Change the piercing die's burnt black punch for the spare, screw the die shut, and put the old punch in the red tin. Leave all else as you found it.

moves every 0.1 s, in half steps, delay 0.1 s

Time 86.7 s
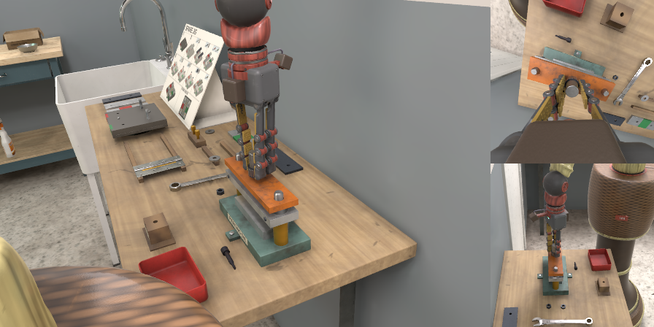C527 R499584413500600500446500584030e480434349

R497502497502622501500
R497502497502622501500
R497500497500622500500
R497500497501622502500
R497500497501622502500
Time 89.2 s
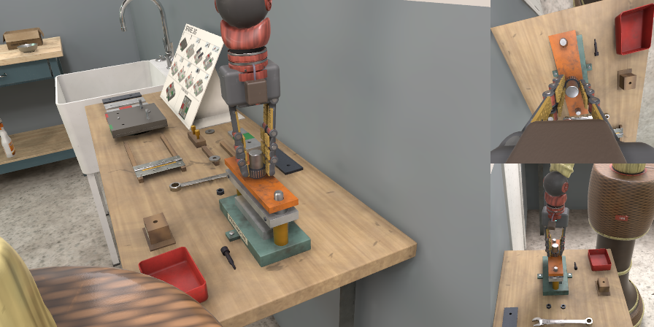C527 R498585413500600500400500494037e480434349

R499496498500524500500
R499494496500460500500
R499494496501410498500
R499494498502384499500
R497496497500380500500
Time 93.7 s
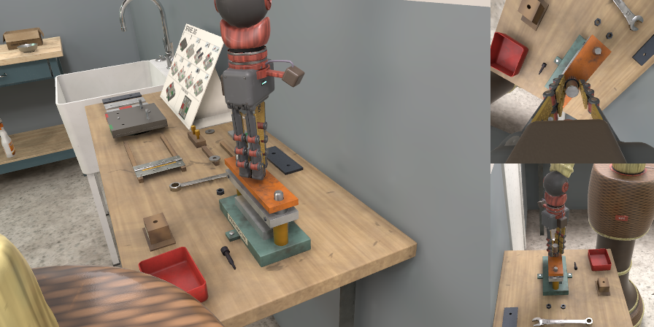C527 R499584413500600500564500577030e480434348

R497496497501620502500
R497496497499620502500
R497496497499620502500
R497496497499620502500
R497496497501622502500
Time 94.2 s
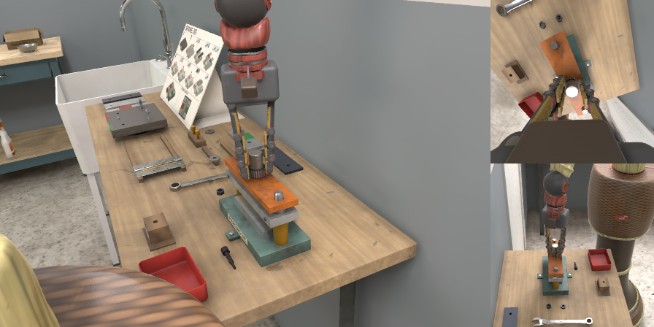C527 R499584413500600500599500484030e479434348

R499496498501622502500
R499496498501620502500
R499496498501620502500
R499496498501620502500
R499496498502622501500
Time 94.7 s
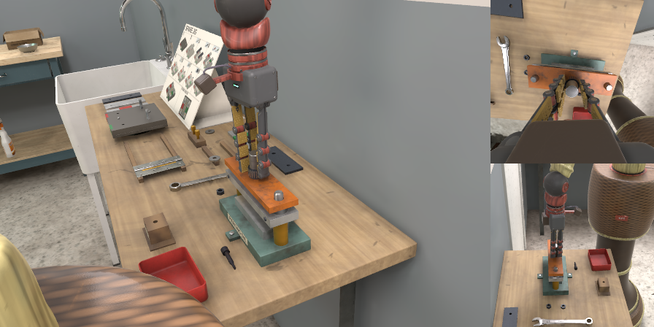C527 R499584413500600500535500406030e480434348

R498496499502622501500
R498496499502620501500
R499496498502620501500
R499496498502620501500
R499496498500620500500
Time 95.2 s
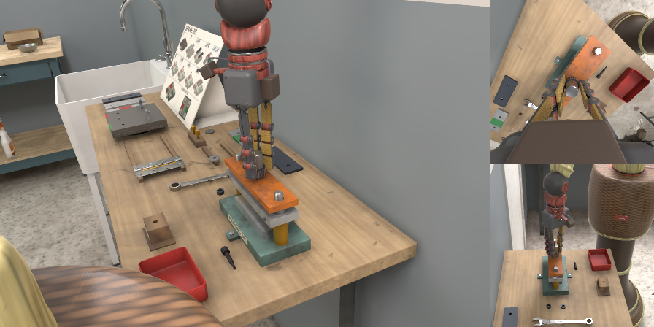C527 R499584413500600500436500423030e480434348

R499496498500620500510
R499496498500620500500
R499496498500614500500
R499496498500574500500
R499496498500524500500
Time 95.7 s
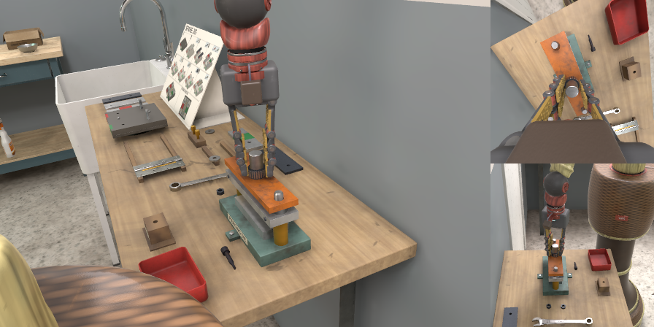C527 R499584413500600500400500505032e480434348

R499496498500460500500
R499498498500410500500
R499498498500384500500
R499496498500380500500
R497496497500380500500
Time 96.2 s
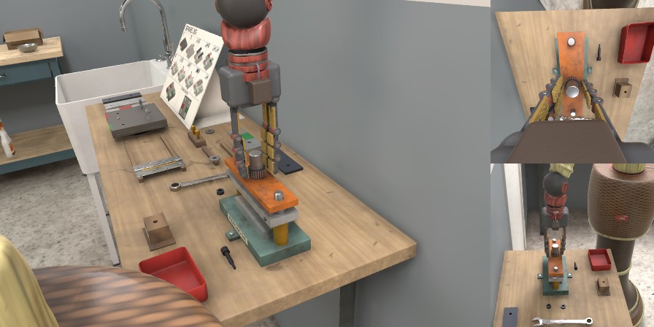C527 R499584413500600500420500440041e480434349

R497496497502380499500
R499496498502380499500
R499496498500380500500
R499496498498378499500
R499498498501378498500
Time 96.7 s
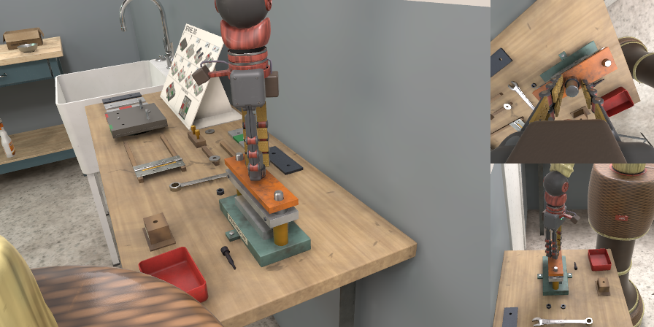C527 R499584413500600500511500401041e480434348

R499496498501380498500
R499496498500380500500
R499496498500380500500
R499496498500380500500
R499496498501380498500
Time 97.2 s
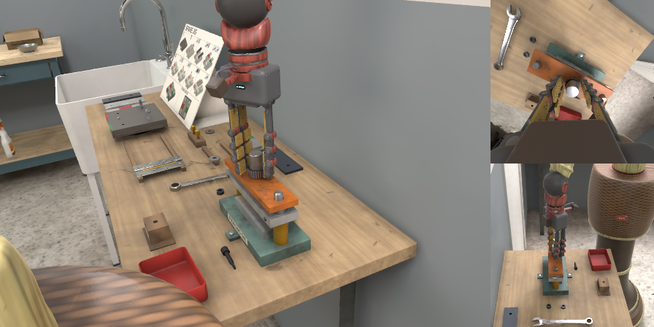C527 R499584413500600500592500460041e480434348

R499496498501380498500
R499496498501380498500
R499496498500380500500
R499496498500380500500
R499498498500380500500
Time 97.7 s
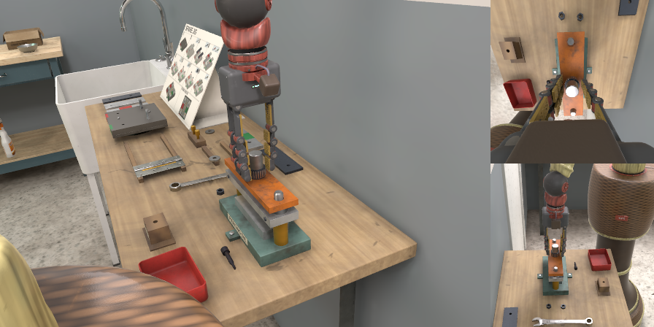C527 R499584413500600500581500559041e480434348

R499496498501378498500
R499496498501378498500
R497496497501380498500
R497496497500380500500
R499496498500380500500
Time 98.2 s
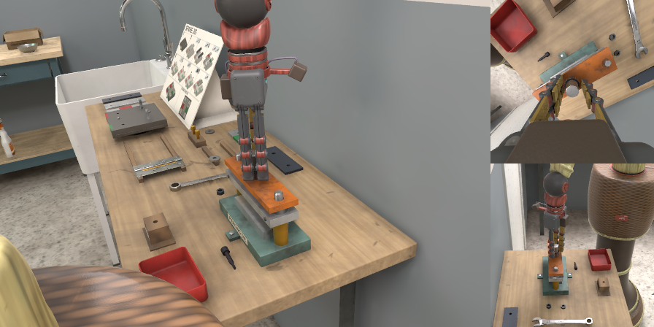C527 R498584413500600500489500599041e480434348

R499496498500380500460
R499498498501380498500
R497496497501388498500
R497496497500426500500
R499496498500468500500
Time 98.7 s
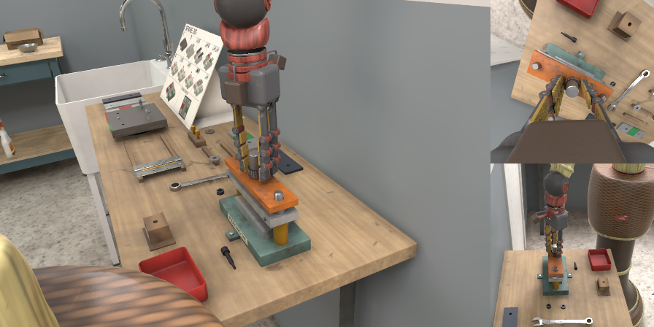C527 R498584413500600500414500550040e479434348

hold
hold
hold
R499496498
hold
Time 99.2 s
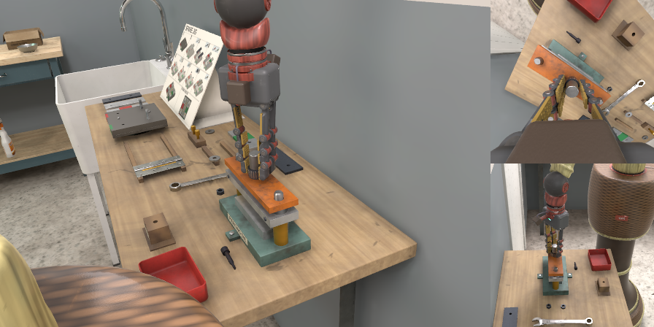C527 R499584413500600500412500548031e480434348

hold
R499496498502546501500
R499496498502594501500
R499496498501620502500
R499496498501620502500
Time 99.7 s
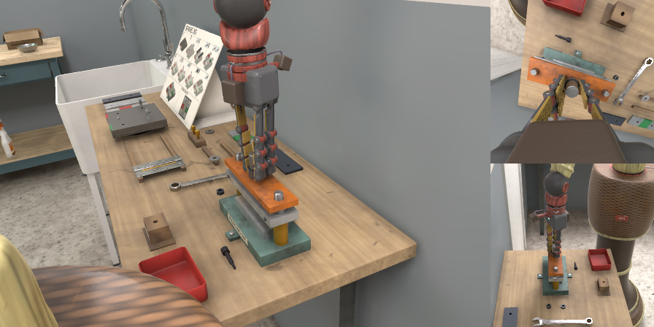C527 R499584413500600500447500585030e480434348

R499496498501620502500
R499496498500620500500
R499496498500620500500
R499496498502620501500
R499496498502622501500
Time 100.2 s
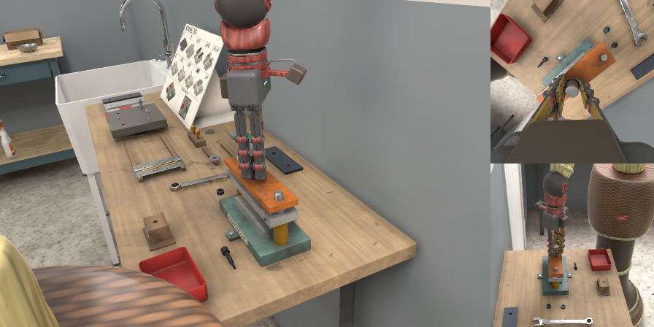C527 R499584413500600500546500589030e480434348

R499496498500622500500
R499496498500620500500
R499496498502620501500
R499496498502620501500
R499496498501620502500
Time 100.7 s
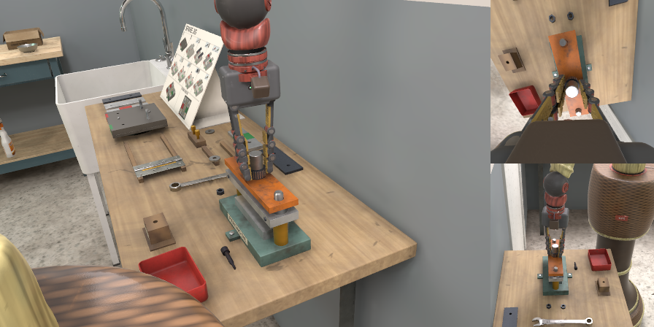C527 R499584413500600500600500504030e480434348

R497496497499620502500
R497496497499622502500
R497496497501622502500
R499496498502622501500
R499496498502620501500
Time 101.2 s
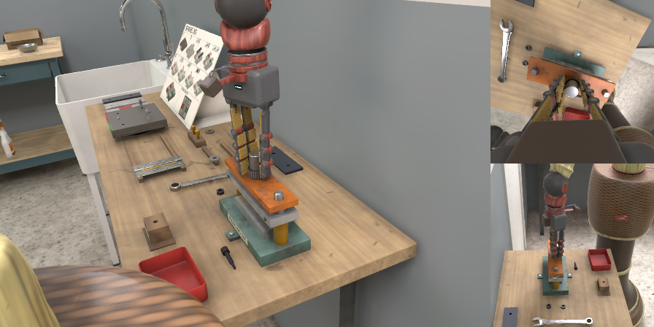C527 R499584413500600500554499416030e480434348

R499496498502620501500
R499496498502620501500
R499496498502620501500
R499496498502620501500
R499496498502622501500
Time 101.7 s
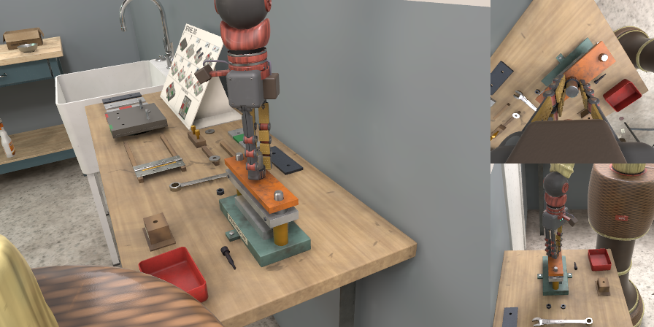C527 R499584413500600499454500411030e480434349

R499496498502622501500
R499496498502620501510
R499496498500620500500
R499496498500612500500
R499496498500574500500
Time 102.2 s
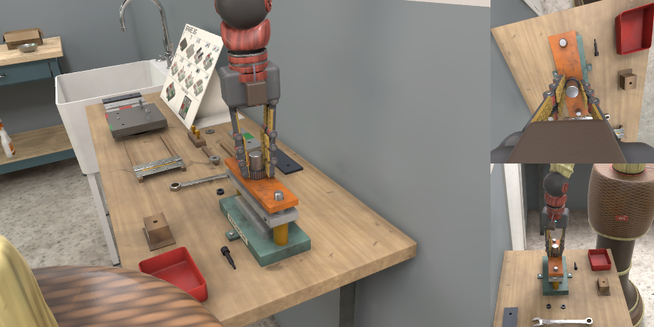C527 R499584413500600500400500494032e480434348

R499496498500524500500
R499496498500460500500
R498496499500410500500
R499496498500384500500
R497498497501380498500
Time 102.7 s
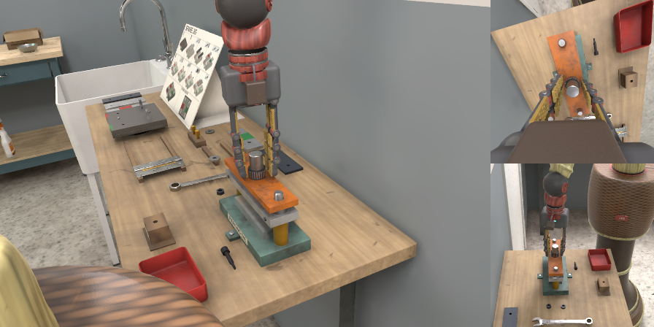C527 R499584413500600500409500458041e480434349

R497498497501380498500
R497496497500380500500
R499496498500380500500
R501496498500380500500
R499496498500378500500
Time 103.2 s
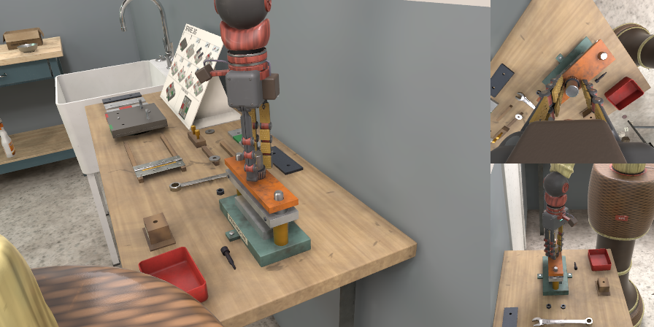C527 R499584413500600500490500400041e480434349

R499496498500378500500
R499496498500380500500
R499496498501380498500
R499496498501380498500
R497496495500380500500
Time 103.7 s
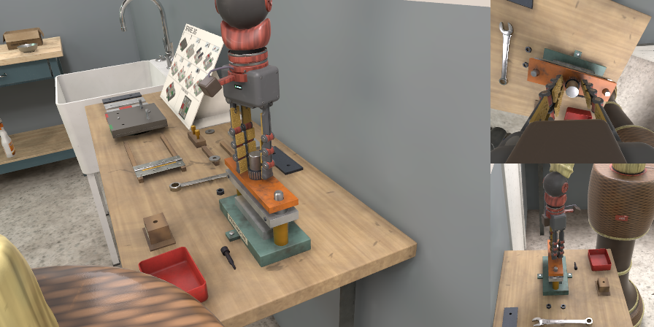C527 R499584413500600500581500442041e480434348

R499496498500380500500
R499498498500380500500
R499498498501380498500
R499496498501380498500
R499496498501378498500
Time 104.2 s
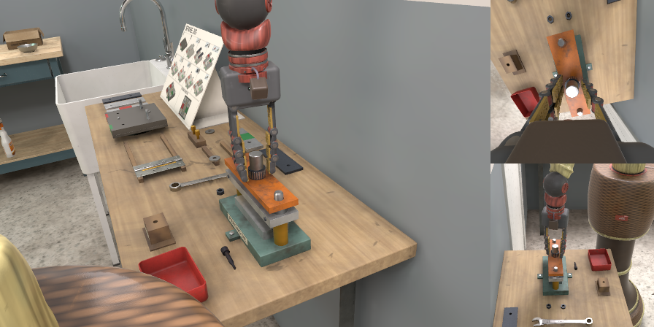C527 R499584413500600500591500541041e480434348

R499496498500378500500
R499496498500380500500
R498496499500380500500
R499496498501380498500
R497496497501380498500
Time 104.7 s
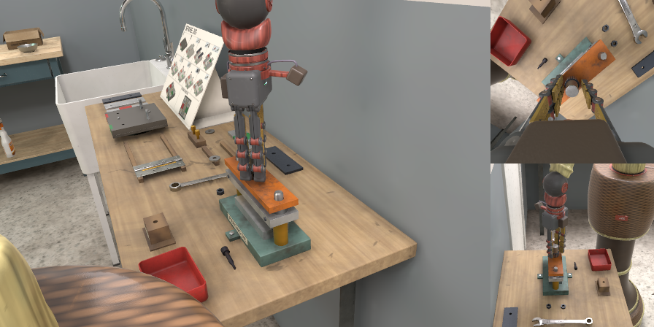C527 R499584413500600500510500600041e480434349

R497496497500380500500
R497496497500380500460
R499498498500380500500
R499496498501388498500
R499496498500426500500
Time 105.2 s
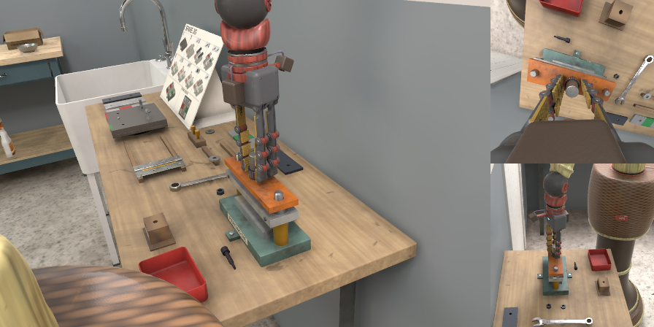C527 R499584413500600500420500560035e480434349

R499496498502468501500
hold
hold
hold
hold
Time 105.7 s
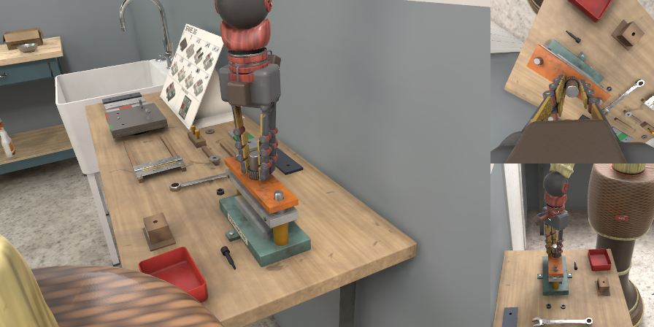C527 R499584413500600500412500548031e480434348

hold
R499496498500546500500
R499496498500594500500
R499496498500620500500
R499496498499620502500
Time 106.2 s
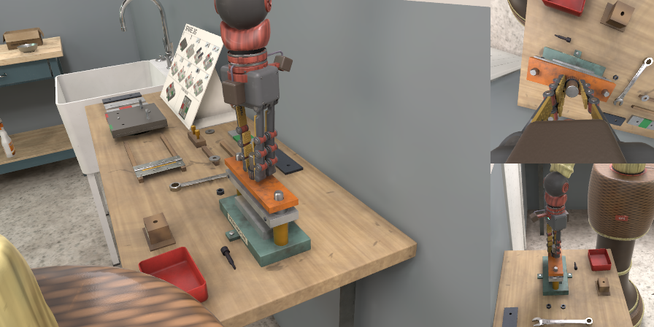C527 R499584413500600500447500585030e480434348

R499496498499620502500
R499496498499620502500
R499496498500620500500
R497496497500620500500
R497496497499622502500
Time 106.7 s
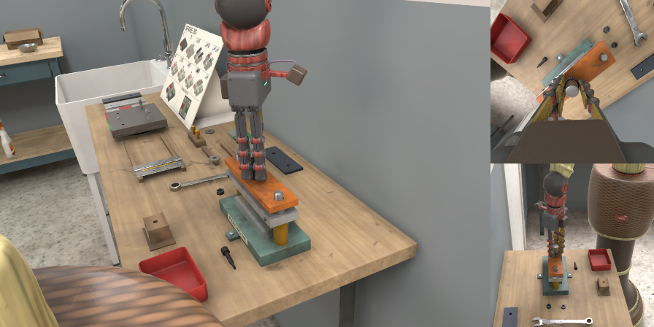C527 R499584413500600500546500589030e480434348

R497496497499622502500
R497496497499620502500
R497496497499620502500
R497496497499620502500
R497496497501622502500
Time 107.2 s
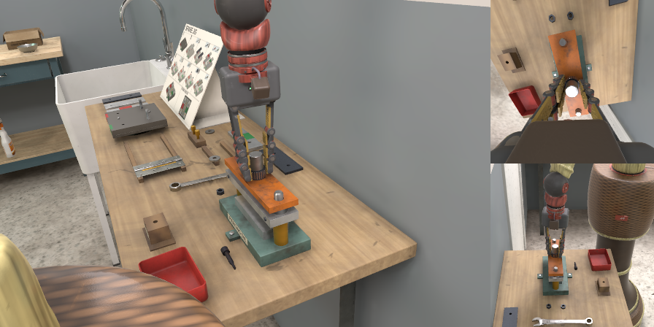C527 R499584413501600500600499504030e479434348

R499496498501622502500
R499496498501620502500
R498496499501620502500
R498496499501620502500
R498496499501620502500
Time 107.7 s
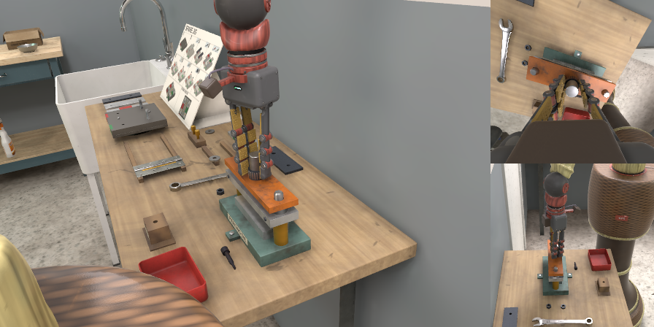C527 R499585413500600499554499416030e480434349

R498496499502620501500
R498496499502622501500
R499496498502622501500
R499496498502620501500
R499496498502620501500
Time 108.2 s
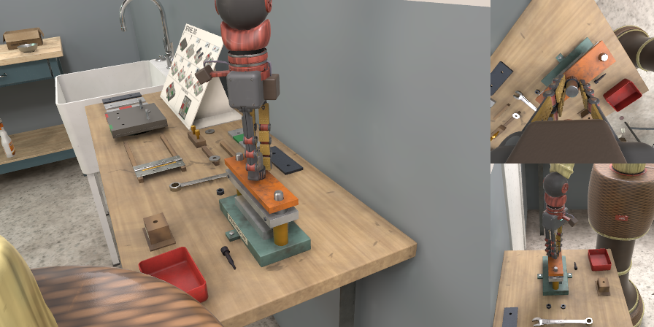C527 R499585413500600500454499411030e480434349

R499496498502620501500
R499496498500620500510
R499496498500620500500
R499496498500614500500
R499496498500576500500
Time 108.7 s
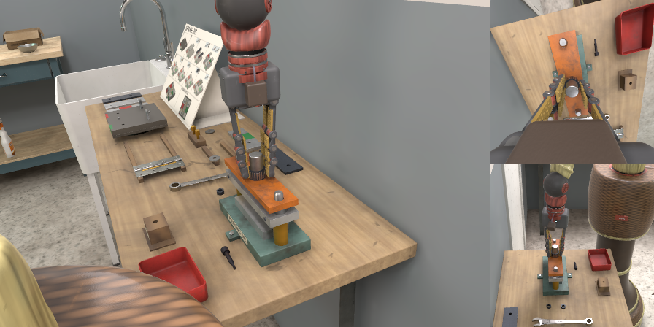C527 R498585413500600500400500494031e480434349

R499496498500524500500
R499498498500460500500
R499498498500414500500
R499496498501388498500
R499496498501384498500
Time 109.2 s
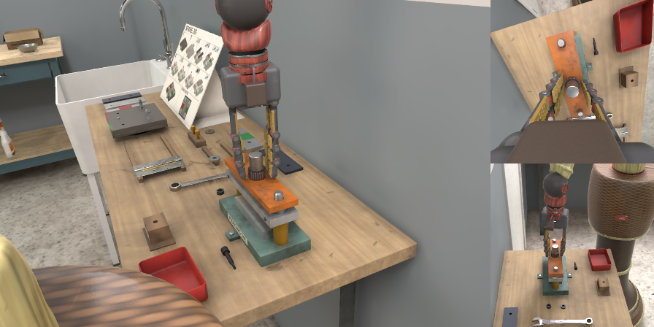C527 R499585413500600500408500460041e480434349

R497496497500384500500
R497496497500384500500
R499496498500384500500
R499496498500384500500
R499496498500384500500
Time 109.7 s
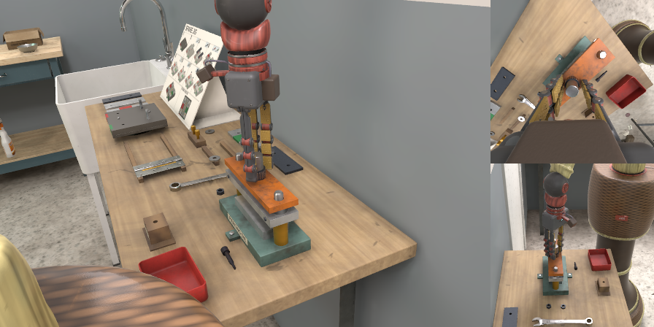C527 R499585413500600500485500401041e480434349

R499496498501384498500
R499496498501384498500
R499498498500384500500
R499496498500384500500
R499498498500384500500
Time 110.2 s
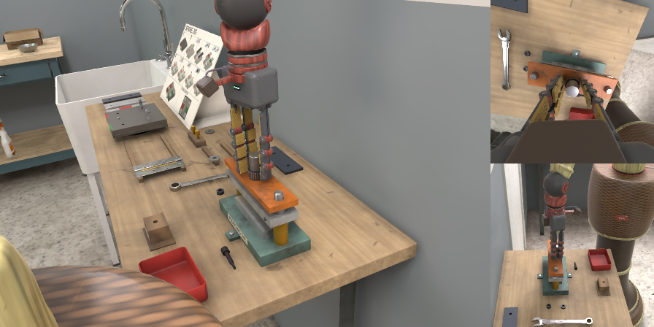C527 R499585413500600500576500434041e480434349

R499496498501384498500
R499496498501386498460
R499496498500386500500
R497496497500392500500
R499496498500428500500
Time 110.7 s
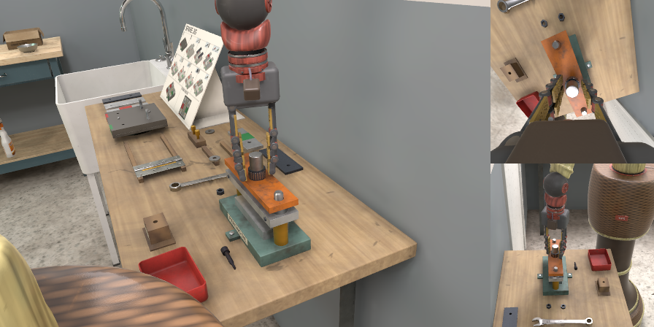C527 R499585413500600500596500527040e480434349

R499496498
R499496498500494500500
hold
hold
hold
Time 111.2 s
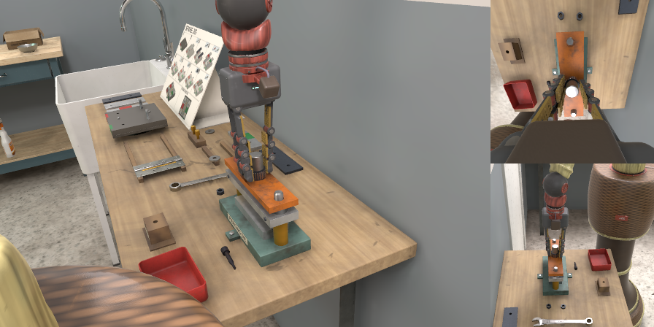C527 R499585413500600500592500540031e480434349

hold
R499498498500546500500
R499498498500590500500
R499498498500614500500
R499498498500614500500
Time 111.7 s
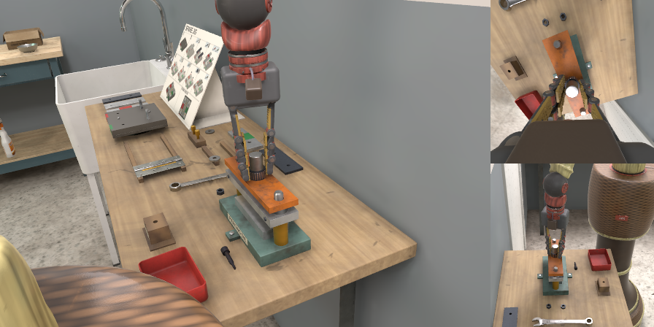C527 R499585413500600500600500492031e480434349

R499498498500614500500
R497498497500616500500
R497498497500616500500
R497498497502616501500
R499498498502616501500
